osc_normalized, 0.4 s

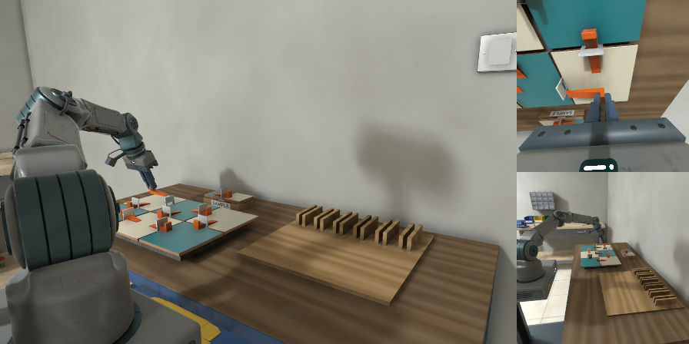R 577 527 915, 37 -1 -93, 0 100 -1, 7. Base. Camera -132 -457 1202, 78 59 -21, 60 -80 -2

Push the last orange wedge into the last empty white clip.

[-0.002, 0.008, -0.125, 0.000, 0.000, 0.000, 1.00, 0.000, 0.000, 0.000]
